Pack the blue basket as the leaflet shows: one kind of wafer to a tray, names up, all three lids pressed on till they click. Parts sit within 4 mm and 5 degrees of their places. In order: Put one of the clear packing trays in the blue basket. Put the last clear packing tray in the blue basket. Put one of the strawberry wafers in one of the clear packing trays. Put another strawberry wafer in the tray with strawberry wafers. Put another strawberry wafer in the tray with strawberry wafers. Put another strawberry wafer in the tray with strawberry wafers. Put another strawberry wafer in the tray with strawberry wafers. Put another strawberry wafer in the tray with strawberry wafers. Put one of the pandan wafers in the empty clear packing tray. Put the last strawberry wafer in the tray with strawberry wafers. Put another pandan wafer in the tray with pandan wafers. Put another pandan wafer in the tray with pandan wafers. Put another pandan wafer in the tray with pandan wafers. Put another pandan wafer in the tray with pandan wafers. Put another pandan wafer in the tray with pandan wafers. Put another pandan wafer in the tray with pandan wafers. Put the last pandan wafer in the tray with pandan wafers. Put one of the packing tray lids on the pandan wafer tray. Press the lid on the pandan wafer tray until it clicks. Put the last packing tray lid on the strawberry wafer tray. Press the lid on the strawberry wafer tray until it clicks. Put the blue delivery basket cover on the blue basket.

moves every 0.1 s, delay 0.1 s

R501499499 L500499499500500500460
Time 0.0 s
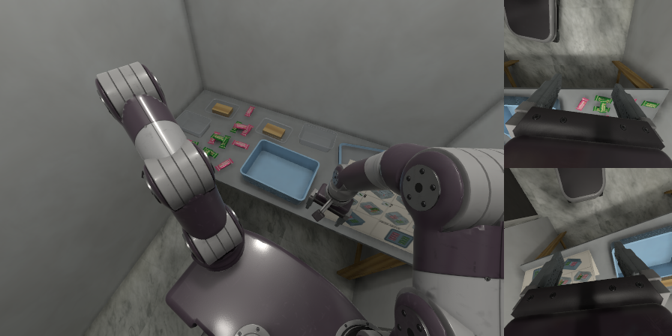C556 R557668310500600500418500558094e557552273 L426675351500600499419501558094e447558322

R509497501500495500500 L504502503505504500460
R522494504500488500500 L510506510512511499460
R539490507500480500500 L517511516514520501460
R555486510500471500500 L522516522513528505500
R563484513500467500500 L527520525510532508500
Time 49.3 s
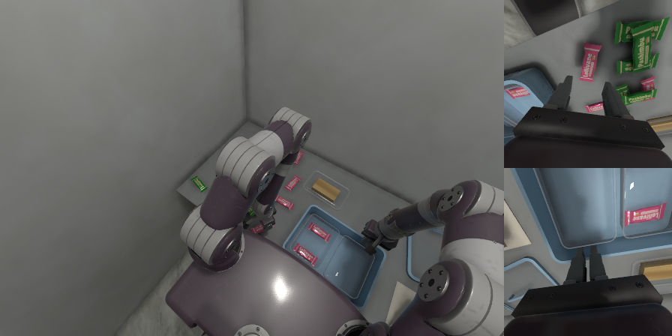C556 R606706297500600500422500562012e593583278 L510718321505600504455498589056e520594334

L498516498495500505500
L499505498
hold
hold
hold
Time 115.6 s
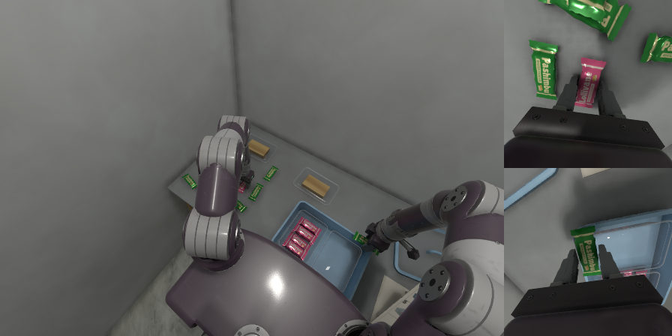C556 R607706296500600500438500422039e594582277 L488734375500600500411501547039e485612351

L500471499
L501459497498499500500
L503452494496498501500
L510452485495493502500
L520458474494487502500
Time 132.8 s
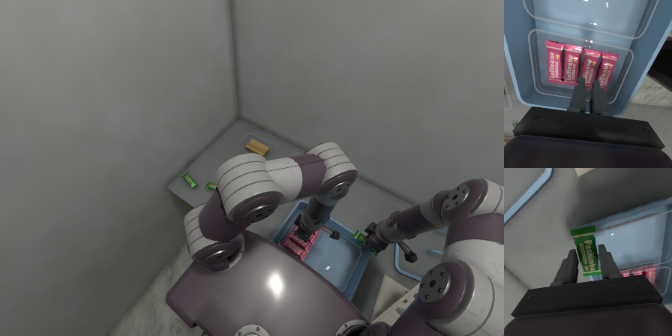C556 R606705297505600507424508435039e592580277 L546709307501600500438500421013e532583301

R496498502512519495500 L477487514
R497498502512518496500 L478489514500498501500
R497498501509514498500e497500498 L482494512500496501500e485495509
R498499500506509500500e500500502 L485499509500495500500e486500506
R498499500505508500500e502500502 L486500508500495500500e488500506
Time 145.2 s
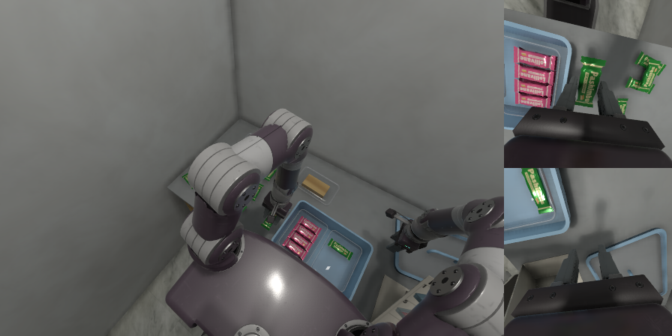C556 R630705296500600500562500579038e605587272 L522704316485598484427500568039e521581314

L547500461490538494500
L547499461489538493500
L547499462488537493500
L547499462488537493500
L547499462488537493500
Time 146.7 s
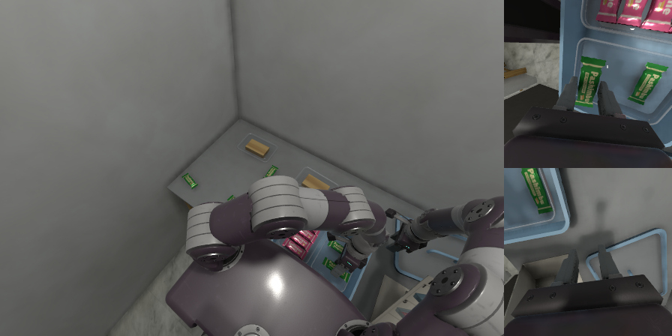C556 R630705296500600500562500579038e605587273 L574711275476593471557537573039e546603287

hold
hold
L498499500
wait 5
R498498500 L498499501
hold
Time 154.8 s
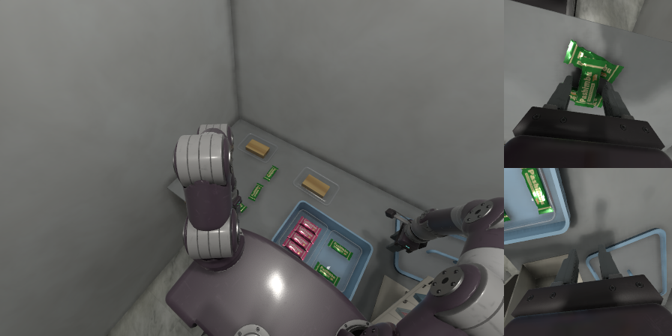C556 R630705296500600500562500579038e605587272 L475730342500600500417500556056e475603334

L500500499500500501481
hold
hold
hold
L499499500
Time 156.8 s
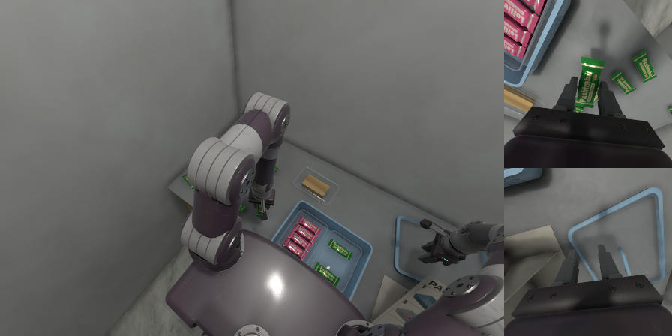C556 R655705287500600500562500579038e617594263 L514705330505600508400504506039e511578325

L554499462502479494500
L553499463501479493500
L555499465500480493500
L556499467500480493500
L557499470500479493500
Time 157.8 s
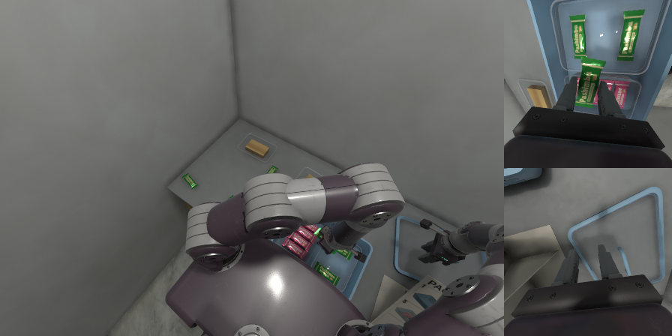C556 R655705287500600500562500579038e616594263 L575705296515597521431526433039e549582282

L531512477500487495500
L514520488500494497500
L505514496
L501504500
hold
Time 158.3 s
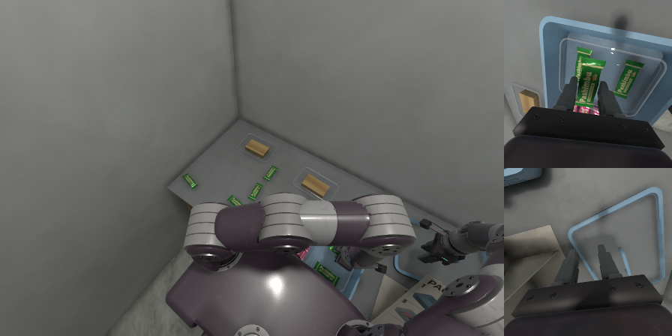C556 R655705288500600500562500579038e616594263 L584712290517596523441528424039e553590277

hold
R499499499 L499499499
hold
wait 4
L498499500
R498499501 L497499500
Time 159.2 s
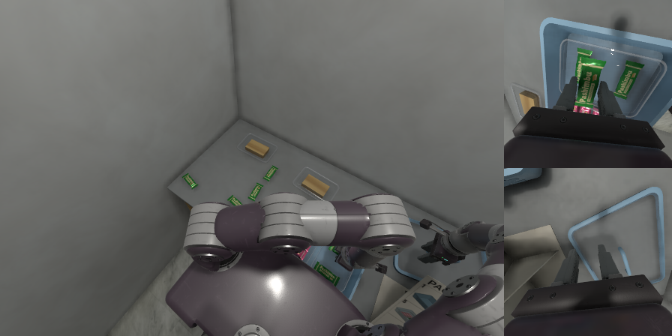C556 R655705287500600500562500579038e617594263 L584712290517596523441529425039e553590277

hold
R498498500
hold
hold
L498512500
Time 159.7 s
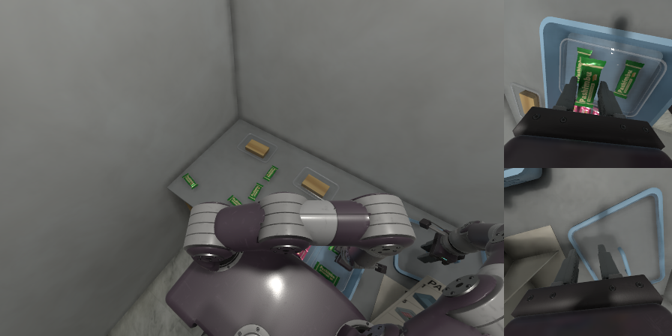C556 R655705288500600500562500579038e616594264 L584712290517596523441529425039e553590277

L498526500500500499500
L499534500
L499536500
L499528500
L499517499
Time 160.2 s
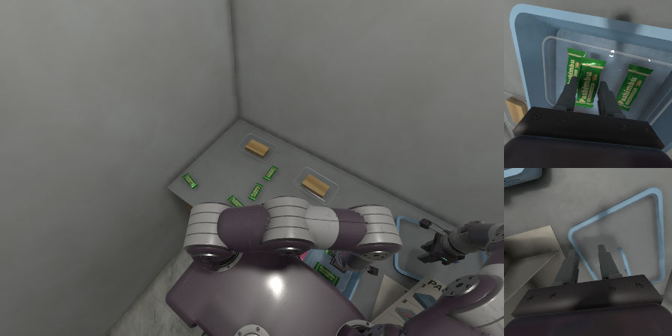C556 R655705288500600500562500579038e616594264 L583728290517596523441529425039e555606277

L499507499
L499501500499500499504
L499499500
L499499500500500500500
L500499501
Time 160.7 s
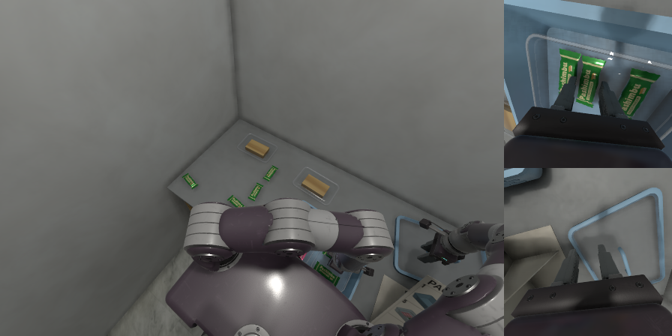C556 R655705288500600500562500579038e616594264 L584731290518596522441529424043e555608277

L501499503
hold
hold
hold
L496486497
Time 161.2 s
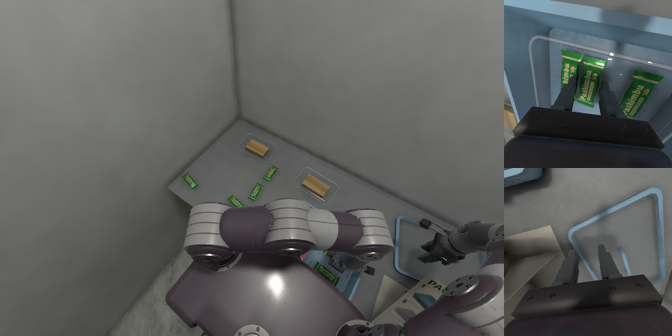C556 R655705288500600500562500579038e616594264 L584731290518596522441529424043e555608278

L494473493
L493460489497501498500
L489453490494502496513
L484455502494506497500
L478463518496511498500
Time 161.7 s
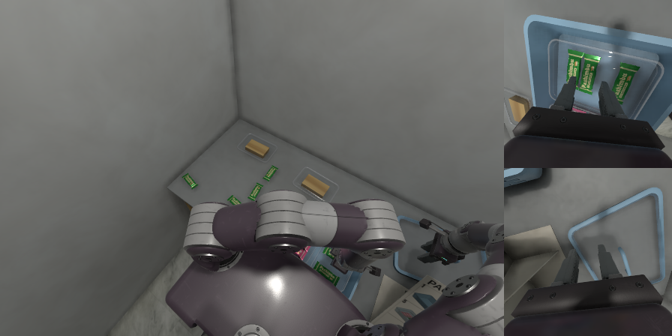C556 R655705288500600500562500579038e616594264 L580710288523596515439526425056e547588279

L473478536499516499500
L470493551502520501500
L469499556504522504500
L467500557505522506500
L467500558505521509500
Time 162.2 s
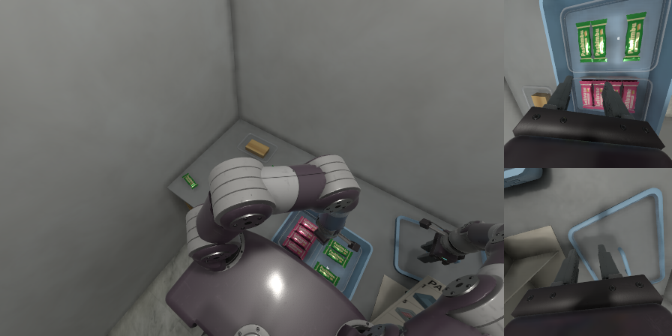C556 R655705287500600500562500579038e617594263 L565705313524597509415525453056e527585298

L466500558504521511500e495497542
L465501558503522512500
L465501560503522511500
L466500560503522508500
L467499559504522505500
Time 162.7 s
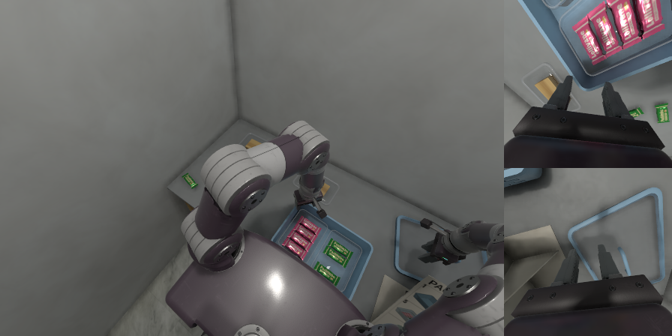C556 R655704287500600500562500579038e616594263 L548705344510599507401510494056e520585319

L468499558504522505500
L469499558503522505500
L469499558502522505500
L469500557501522505500
L470502556501521504500
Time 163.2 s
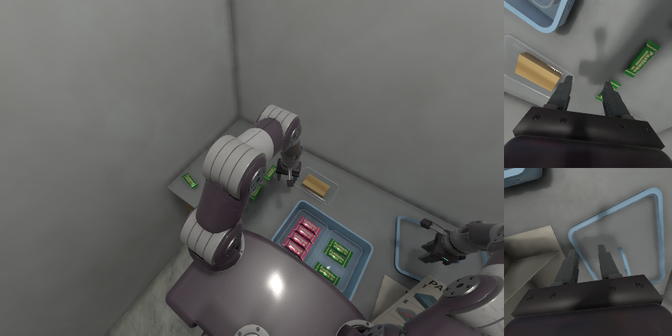C556 R655704287500600500562500579038e617594263 L532705376505600506406502535056e509591336

L472506552500520504500
L479520536499514504500
L488532519498508503500
L495534507497503502500
L499529501498501501500
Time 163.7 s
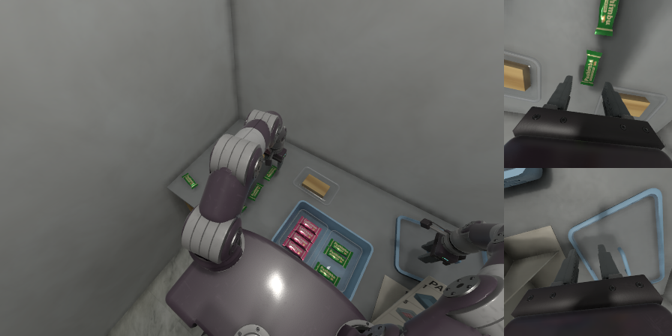C556 R655704287500600500562500579038e617593263 L523717392501600501417500555056e505609347

L499516499
L499505499500500500500
hold
L500499499
hold
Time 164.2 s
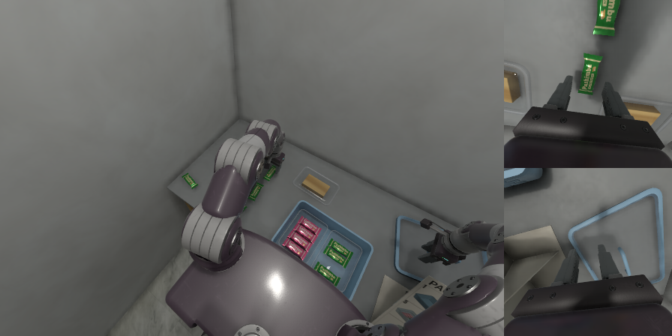C556 R655704287500600500562500579038e617593263 L523721392500600500417500555056e505614347

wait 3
L500499499
hold
L500499499
hold
hold
L498509500
L497519501
L497521501
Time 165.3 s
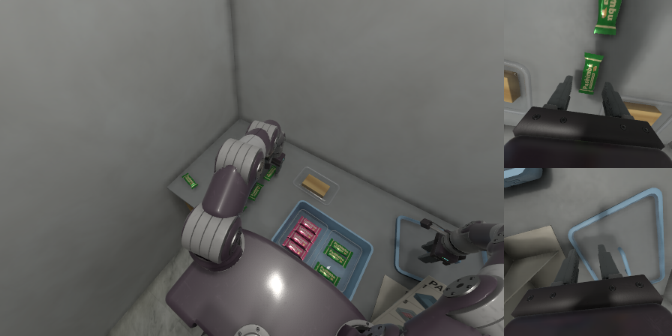C556 R655704287500600500562500579038e617593263 L523726392500600500417500555056e505618348

L498518500
L499514500
L499511499
hold
hold
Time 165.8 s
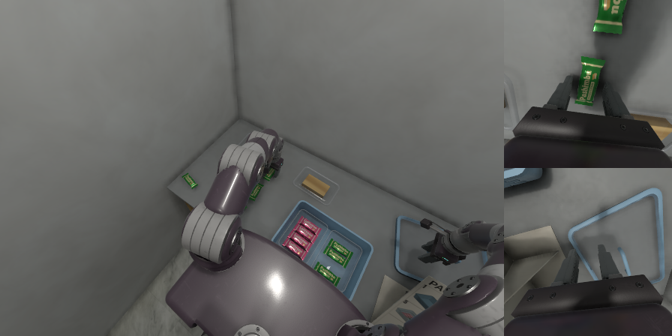C556 R655704287500600500562500579038e617593263 L523733392500600500417500555056e504626347

L500499499
hold
L499499499500499500481
hold
hold
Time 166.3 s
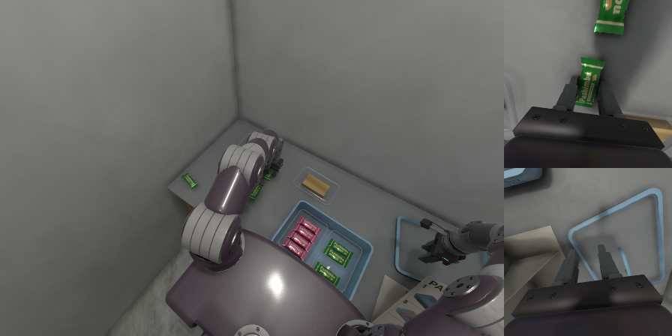C556 R655704287500600500562500579038e617593263 L523733392500600500416500555039e504626347

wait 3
L500486500
L500471499
L500458498
L501450495500499500500
L507451483500494500500
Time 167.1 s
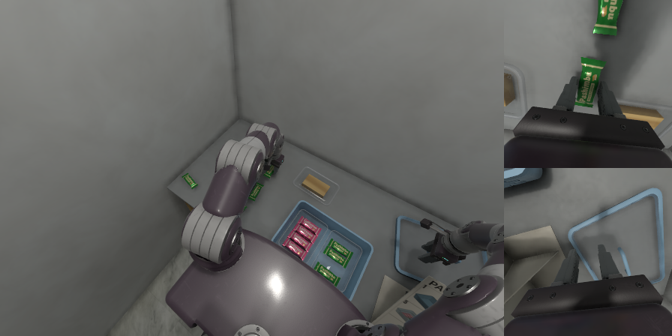C556 R655704287500600500562500579038e617593263 L523720392500600500416500555039e505609347

L514458470500489500500
L522473456499484500500
L527488445499479500500
L529496441499477500500
L529498441499478500500
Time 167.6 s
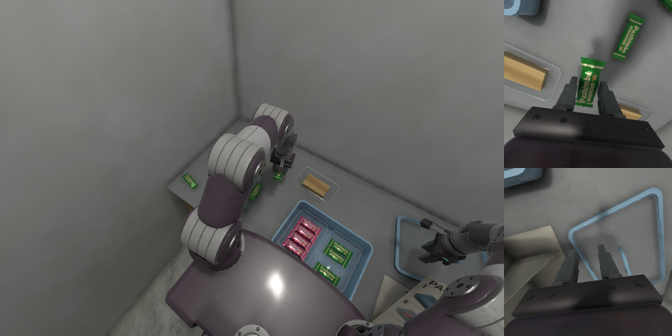C556 R655704287500600500562500579038e617594263 L535705368500600501403499524039e513590334

L529499441499478499500
L529499440499477499500
L529499439499477499500
L529500440499478499500
L528500441498478499500e520498464
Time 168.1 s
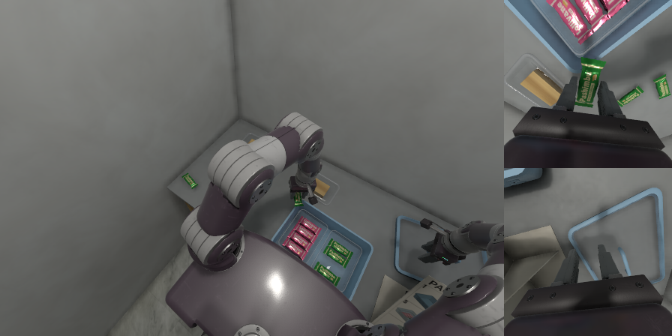C556 R655704287500600500562500579038e617594263 L551704336499600501402500483039e526585316

Re502500502 L528499440498477499500e517502462
L528499440499477499500e517502462
L529499440499478499500
L529500439499478499500
L529500440499477499500
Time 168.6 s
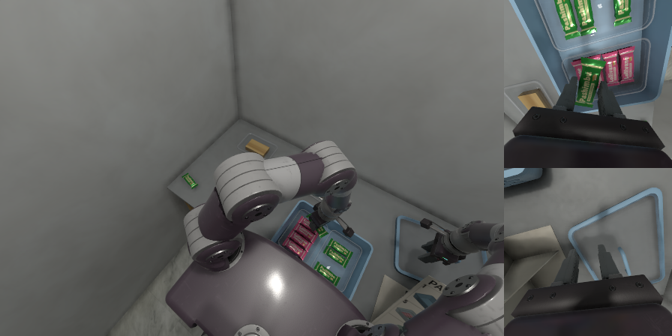C556 R655704287500600500562500579038e617593264 L565705308499600501415500447039e535586295

L528501442499478499500
L525504446498480499500
L516513463498486499500
L508520482499493499500
L502515493
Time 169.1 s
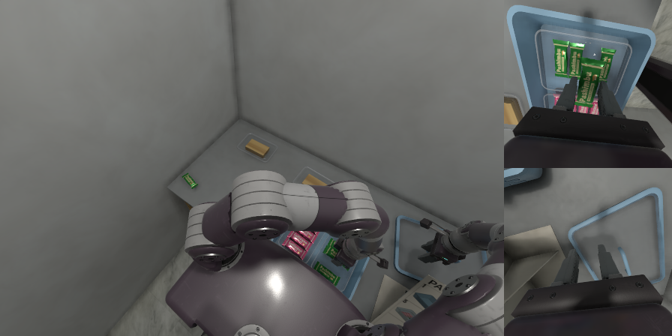C556 R655704288500600500562500579038e617593264 L578710283499600500438500422039e542593281

hold
L499500499
hold
hold
hold
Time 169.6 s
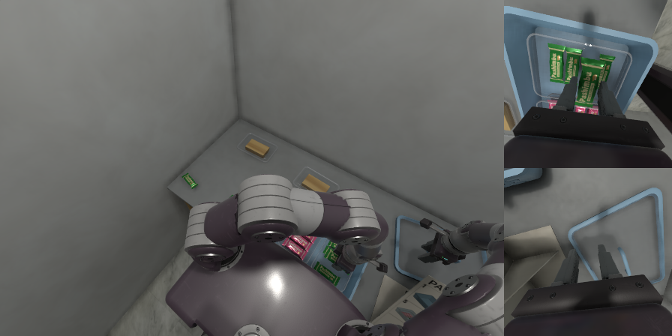C556 R655704288500600500562500579038e617593264 L578712282500600500438500421039e542594281

L499499500
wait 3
L498510500
L498522501
L498530501
L499532500
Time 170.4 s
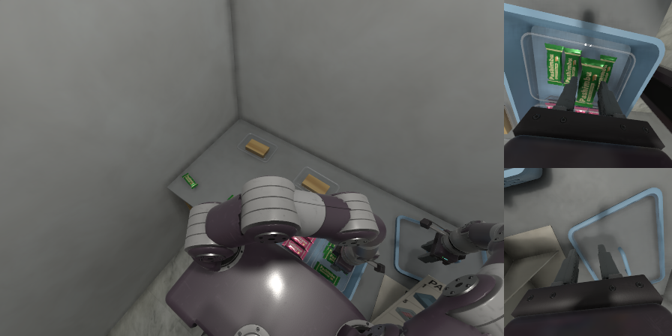C556 R655704288500600500562500579038e617593264 L578718282499600500438500421039e544602281

L499523500
L499513500
L499508500
L498506500
L500503500
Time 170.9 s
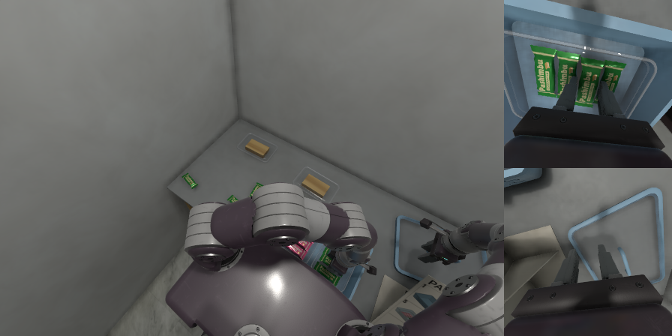C556 R655704288500600500562500579038e617593264 L578729282500600500438500421039e545610281

L500501500500499499503
hold
hold
hold
hold
hold
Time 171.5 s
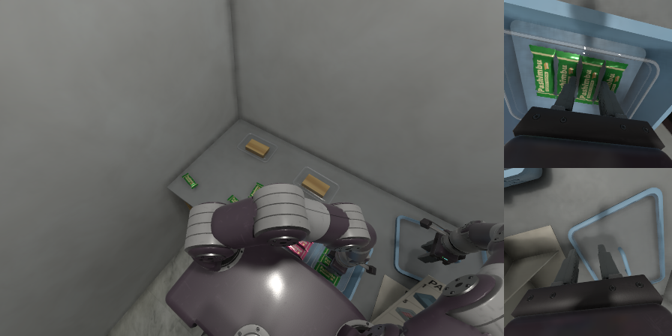C556 R655704288500600500562500579038e617593264 L578729282500600500439500421042e546610281

L499493499
L499483499500500500500
L498467500500500503500
L495454501500502506500
L487452506500511507500
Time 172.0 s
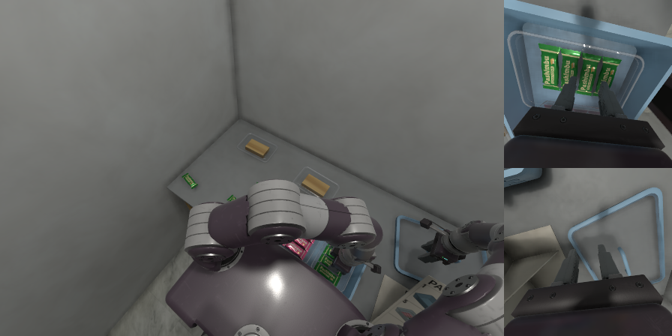C556 R655704288500600500562500579038e617593264 L577713283495600500436497423042e544598281

L477458513498521507514
L468476519496530507500
L461492523495536506500
L456498525493539505500
L453499525492539505500
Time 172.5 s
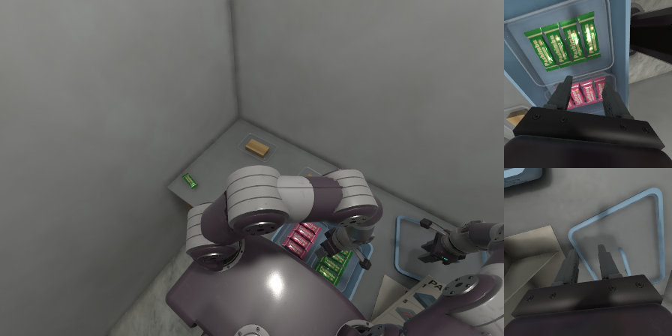C556 R655704288500600500562500579038e617593264 L560704293485599497406485469056e538585289

L450500525491539504500
L449500525490539502500
L448499525489539500500
L448499525488539498500
L449500524488539497500
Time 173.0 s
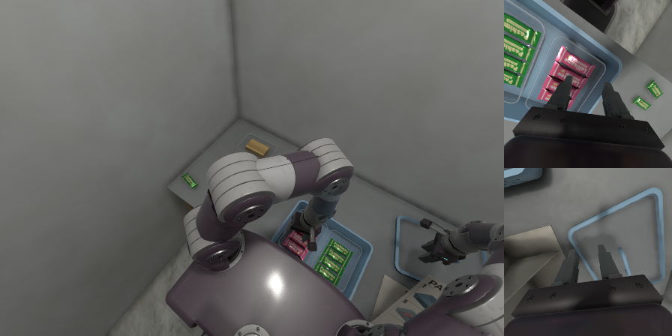C556 R655704288500600500562500579038e617593264 L531704308481597489414489550056e528581304

L452500522489538495500
L455499520490539493500e471498526
L457499520491539492500e468498525
L459500519492539491500e468499524
L460500518493539490500
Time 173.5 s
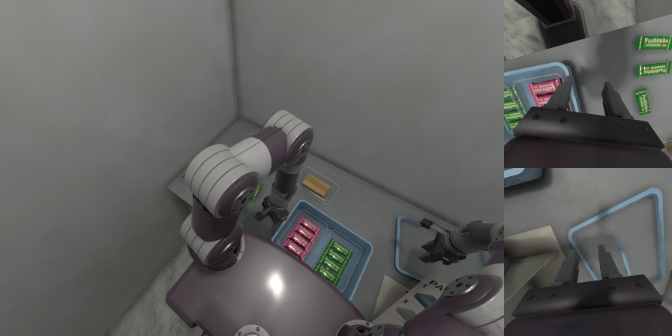C556 R655704287500600500562500579038e617593263 L510704317486598483463511592056e511579319

L460500518495539489500
L458500518497539488500
L455499518500539489500
L452500519502539489500e452498514
L448502519503539490500e447501512
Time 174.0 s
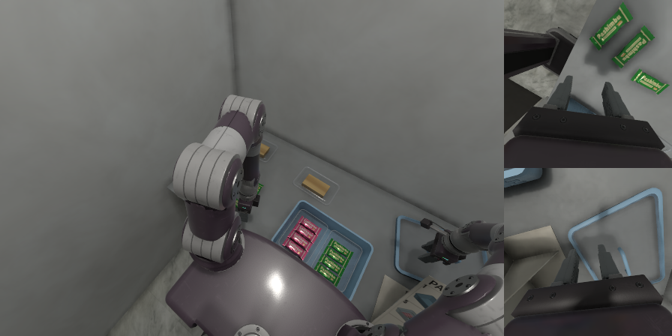C556 R655704287500600500562500579038e617593263 L487704328497599485538515591056e487578330

L447506519505537492500
L459519515507529495500
L475532511507518498500
L489534509507509501500
L496527505507503502500
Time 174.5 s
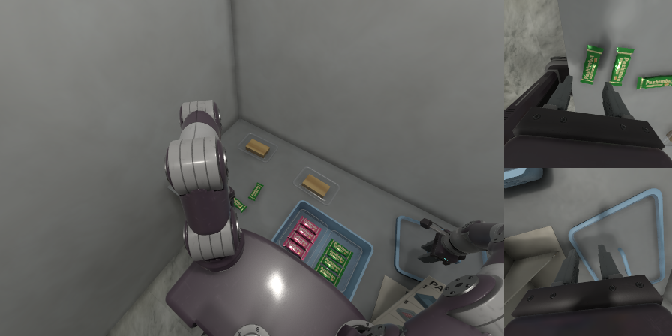C556 R655704287500600500562500579038e618593263 L469717334501600495575502566056e469590332

L500515501505501501500
hold
hold
hold
hold
